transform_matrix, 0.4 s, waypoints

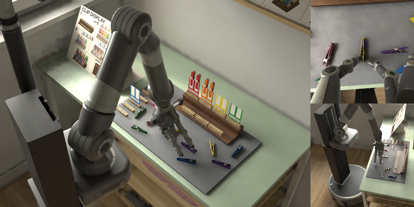R 445 116 37, 13 0 -99, 9 -100 1, 24, tips 0 -25 176, 30 125 157, 0 22 178, -30 125 157. Base. Camera -231 -852 1361, 38 61 -69, 84 -54 0
matrix: 0.986 0.094 0.135 0.445 0.095 -0.995 -0.002 0.116 0.134 0.015 -0.991 0.037; gripper: 0.024; thumb: 0.000 -0.025 0.176; index: 0.030 0.125 0.157; middle: 0.000 0.022 0.178; ring: -0.030 0.125 0.157
base: 0.000 0.000 0.000

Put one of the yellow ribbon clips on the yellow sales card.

matrix: 0.986 0.093 0.136 0.445 0.094 -0.996 -0.002 0.116 0.135 0.015 -0.991 0.032; thumb: 0.000 -0.025 0.175; index: 0.030 0.124 0.157; middle: 0.000 0.023 0.177
